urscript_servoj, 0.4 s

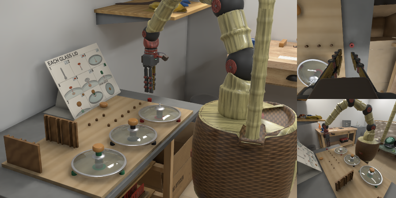R joints 41 29 32 76 0 44 -32, 508 -422 90, -1 1 -100, -17 -99 -1, 33. Torso joints 262. Base. Camera -52 1391 772, 28 -89 -37, -95 -30 1
servoj([0.7238, 0.4985, 0.5640, 1.3216, -0.0003, 0.7696, -0.5539])
rq_move(192)
set_torso([0.262])
set_base([0.000, 0.000, 0.0000])

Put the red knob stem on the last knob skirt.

servoj([0.7383, 0.6141, 0.5492, 1.2248, -0.0043, 0.7525, -0.5651])
set_base([0.000, 0.000, 0.0001])
